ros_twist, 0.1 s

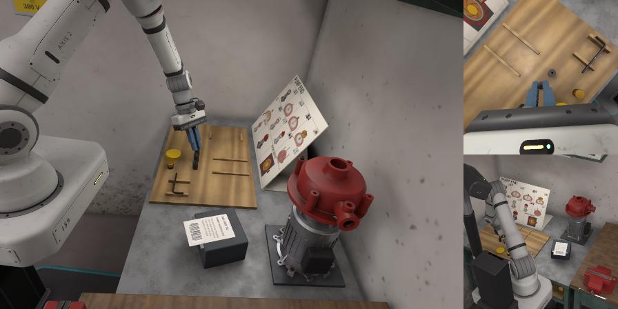R 387 380 79, 32 -26 -91, -64 -77 0, 9. Base. Camera 507 -429 637, 1 82 -58, 99 7 11

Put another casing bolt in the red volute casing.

twist: {linear: {x: 0.002, y: 0.002, z: 0.104}, angular: {x: 0.00, y: 0.00, z: 0.00}}
gripper: {position: 0.000}
cmd_vel: {linear: {x: 0.000, y: 0.000}, angular: {z: 0.00}}
